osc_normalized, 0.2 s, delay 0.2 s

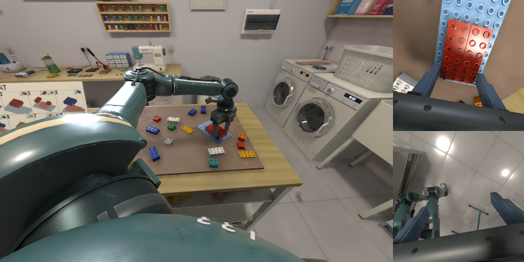R 301 -413 229, 0 0 -100, 0 -100 0, 110. L 504 309 46, -1 -1 -100, 99 -16 0, 65. Base. Head 45 41. Camera 89 59 457, 53 53 -66, 71 -71 0

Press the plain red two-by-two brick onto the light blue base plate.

[0.000, 0.000, 0.000, 0.000, 0.000, 0.000, -1.00, -0.088, 0.199, 0.050, 0.000, 0.000, 0.064, -0.18, 0.000, 0.000, 0.000, 0.000, 0.000]
